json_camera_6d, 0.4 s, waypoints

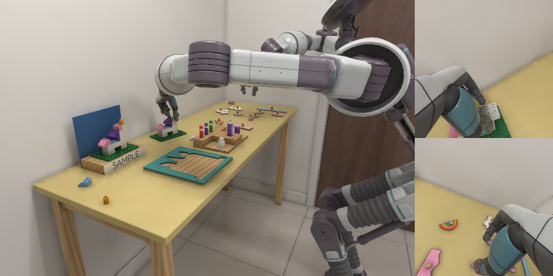R 227 -253 1511, 1 94 33, -66 -25 71, 28, tips 21 25 154, 22 91 155, 9 55 93. L -175 -107 1371, 26 78 56, 71 24 -66, 20, tips 22 -30 153, 22 -86 154, 9 -56 79. Base. Camera 461, -1 -94 -34
{"right": {"position": [0.227, -0.253, 1.511], "rotation": [-0.751, 0.223, -0.622, -0.661, -0.246, 0.709], "gripper": 0.028, "thumb": [0.021, 0.025, 0.154], "index": [0.022, 0.091, 0.155], "middle": [0.009, 0.055, 0.093]}, "left": {"position": [-0.175, -0.107, 1.371], "rotation": [0.650, -0.577, 0.495, 0.713, 0.235, -0.661], "gripper": 0.020, "thumb": [0.022, -0.030, 0.153], "index": [0.022, -0.086, 0.154], "middle": [0.009, -0.056, 0.079]}, "base": [0.000, 0.000, 0.000]}

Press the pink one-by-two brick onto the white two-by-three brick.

{"right": {"position": [0.236, -0.255, 1.524], "rotation": [-0.978, 0.083, -0.192, -0.209, -0.325, 0.922], "gripper": 0.028, "thumb": [0.021, 0.024, 0.154], "index": [0.022, 0.091, 0.155], "middle": [0.009, 0.055, 0.093]}, "left": {"position": [-0.170, -0.151, 1.290], "rotation": [0.653, -0.512, 0.559, 0.731, 0.231, -0.642], "gripper": 0.027, "thumb": [0.022, -0.025, 0.153], "index": [0.022, -0.091, 0.154], "middle": [0.009, -0.054, 0.092]}, "base": [0.000, 0.000, 0.000]}
